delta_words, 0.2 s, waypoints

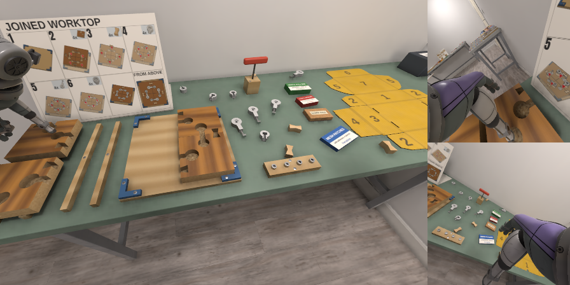R 377 95 169, 0 100 0, -2 0 100, 96, tips 15 -12 123, 21 106 124, 4 106 125, -13 107 122. L -501 309 310, 0 100 0, 98 0 18, 95, tips 15 8 124, 23 -101 125, 7 -102 126, -10 -41 66. Base. Head -11 49. Camera 378, 0 75 66, 100 0 0

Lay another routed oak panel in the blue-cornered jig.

Rt500500500i500500500m500500500r500500500 L right 1 down 11 away 1 tipaway 0 open 1t501501500m500500500r500500499
